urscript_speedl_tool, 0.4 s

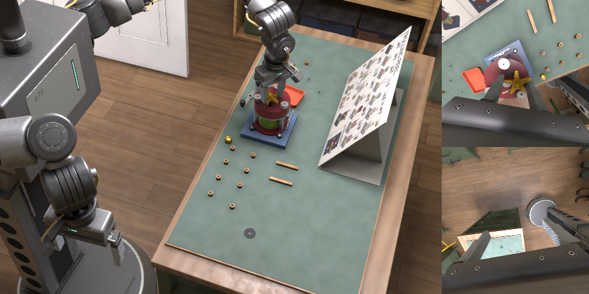R -232 960 570, 0 100 0, -96 0 27, 110. L 173 1234 1273, 0 100 0, -87 0 -49, 47. Base. Camera 1418, 1 76 65, 100 -2 0

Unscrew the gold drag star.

speedl(in_tool([0.000, 0.000, 0.000, 0.00, 0.00, 0.00]), a=5) # right
rq_move(0) # right
speedl(in_tool([-0.007, 0.004, 0.000, 0.00, -0.01, -2.15]), a=5) # left
rq_move(165) # left
set_base([0.000, 0.000, 0.000])
